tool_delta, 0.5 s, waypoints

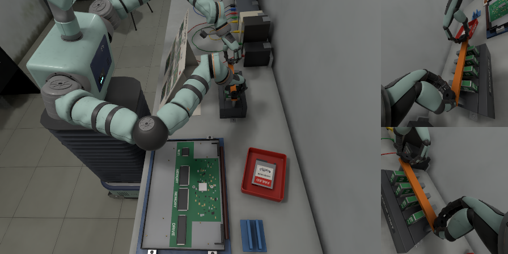R 110 628 594, 1 100 1, 95 -1 32, 20, tips 12 22 104, 20 55 105, 5 55 105. L 117 627 791, 0 100 0, -75 0 67, 20, tips 14 -21 104, 20 -54 106, 6 -54 105. Base. Camera 743, -8 81 58, 100 9 0

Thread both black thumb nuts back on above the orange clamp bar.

R510511500500500498502t500499500i500502500m500502500 L490490500500500497502t500501500i500498500m500498500 B500500500
